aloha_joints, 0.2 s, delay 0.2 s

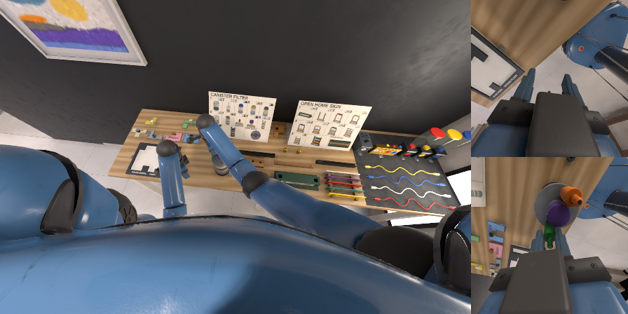R joints -44 37 61 0 -98 101, 487 181 224, 0 1 -100, -84 -55 0, 23. L joints 18 -8 120 0 -112 -69, 362 306 201, 0 0 -100, -78 -62 0, 56. Torso joints 791. Base. Camera 94 8 947, 46 6 -89, 13 -99 0
[0.310, -0.135, 2.087, 0.001, -1.953, -1.210, 0.59, -0.770, 0.646, 1.072, 0.007, -1.717, 1.765, 0.25, 0.791, 0.000, 0.000, 0.000]

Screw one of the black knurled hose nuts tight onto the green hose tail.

[0.310, -0.133, 2.084, 0.001, -1.954, -1.210, 0.59, -0.772, 0.645, 1.055, 0.002, -1.698, 2.229, 0.20, 0.791, 0.000, 0.000, 0.000]
